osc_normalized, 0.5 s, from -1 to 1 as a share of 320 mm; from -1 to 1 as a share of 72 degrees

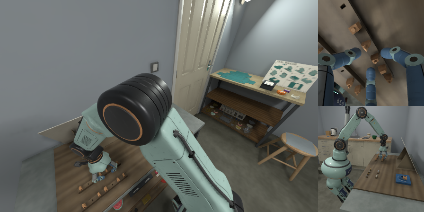R 392 217 39, -1 0 -100, 50 -87 0, 40, tips 0 -28 146, 24 14 147, -24 14 146. Base. Camera 41 154 650, 60 -51 -61, -64 -77 0

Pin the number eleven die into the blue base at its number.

[0.000, 0.000, 0.000, 0.000, 0.000, 0.000, 0.68, 0.000, 0.029, 0.000, -0.026, -0.016, 0.000, 0.022, -0.011, 0.000, 0.000, 0.000, 0.000]
